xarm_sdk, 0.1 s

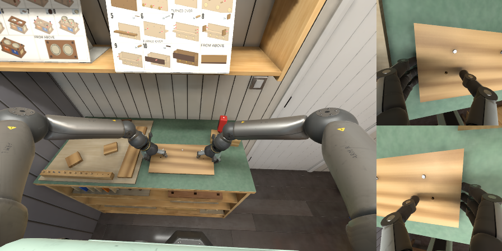R 557 -90 911, 18 21 -96, 4 -98 -20, 83, tips 0 -52 145, 23 49 146, 0 49 147, -23 49 146. L 556 207 910, 18 -21 -96, -4 -98 21, 84, tips 0 52 145, 23 -50 146, 0 -50 147, -23 -50 147. Base. Head 2 47. Camera 137 4 1642, 68 3 -73, 4 -100 0
right.set_servo_cartesian([557.2, -89.8, 911.3, -168.1, -10.8, -0.1])
right.set_gripper_position(562)
right.move_thumb(0.0, -51.6, 145.3)
right.move_index(23.0, 49.2, 146.1)
right.move_middle(0.0, 49.4, 146.7)
right.move_ring(-23.0, 49.4, 146.4)
left.set_servo_cartesian([556.4, 207.4, 909.6, 167.6, -10.9, 0.1])
left.set_gripper_position(566)
left.move_thumb(0.0, 51.9, 145.3)
left.move_index(23.0, -49.6, 146.2)
left.move_middle(0.0, -49.7, 146.6)
left.move_ring(-23.0, -49.7, 146.6)
base.move(0.0, 0.0, 0.0)
head.move(2.3, 47.0)

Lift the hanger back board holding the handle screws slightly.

right.set_servo_cartesian([556.7, -73.0, 916.5, -166.3, -11.0, 0.2])
right.set_gripper_position(462)
right.move_thumb(0.0, -50.9, 144.8)
right.move_index(23.0, 32.2, 146.1)
right.move_middle(0.0, 31.1, 145.5)
right.move_ring(-23.0, 30.5, 145.4)
left.set_servo_cartesian([556.3, 190.5, 914.6, 165.9, -11.2, -0.5])
left.set_gripper_position(464)
left.move_thumb(0.0, 52.0, 145.3)
left.move_index(23.0, -29.5, 144.7)
left.move_middle(0.0, -29.4, 145.5)
left.move_ring(-23.0, -30.6, 145.8)
base.move(0.0, 0.1, 0.0)
head.move(2.2, 47.0)
